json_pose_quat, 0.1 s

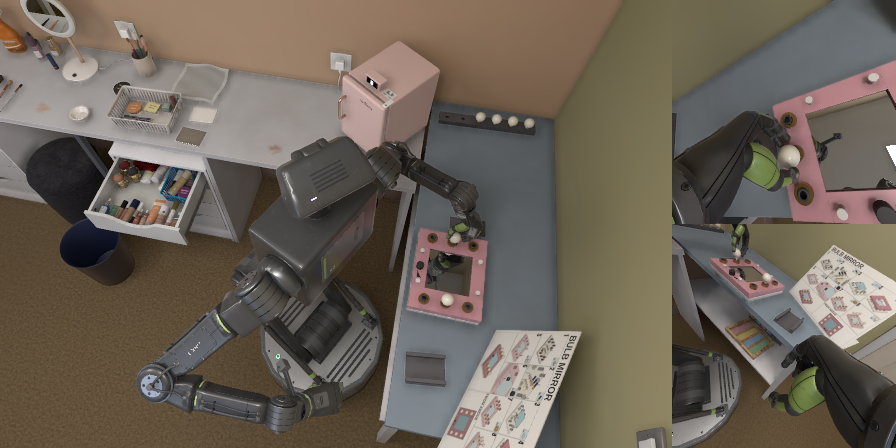R 236 -244 119, -18 20 -96, 65 76 3, 26, tips 15 18 124, 15 75 126, 6 43 74, -10 40 66, -21 39 59. L 266 391 88, -25 -25 -93, -66 -66 36, 41, tips 15 -19 125, 24 -75 125, 7 -74 126, -10 -41 66, -21 -40 59. Base. Camera 406 -414 1441, -31 38 -87, 78 62 0
{"right": {"position": [0.236, -0.244, 0.119], "rotation": [0.121, -0.343, -0.929, -0.063], "gripper": 0.026, "thumb": [0.015, 0.018, 0.124], "index": [0.015, 0.075, 0.126], "middle": [0.006, 0.043, 0.074], "ring": [-0.010, 0.040, 0.066], "little": [-0.021, 0.039, 0.059]}, "left": {"position": [0.266, 0.391, 0.088], "rotation": [0.167, 0.908, -0.378, -0.070], "gripper": 0.041, "thumb": [0.015, -0.019, 0.125], "index": [0.024, -0.075, 0.125], "middle": [0.007, -0.074, 0.126], "ring": [-0.010, -0.041, 0.066], "little": [-0.021, -0.040, 0.059]}, "base": [0.000, 0.000, 0.000]}

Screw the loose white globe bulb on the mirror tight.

{"right": {"little": [-0.022, 0.039, 0.059]}, "left": {"rotation": [0.165, 0.899, -0.398, -0.074], "gripper": 0.033, "thumb": [0.015, -0.027, 0.123], "index": [0.023, -0.071, 0.125], "middle": [0.007, -0.070, 0.125], "ring": [-0.010, -0.041, 0.065], "little": [-0.021, -0.039, 0.059]}}
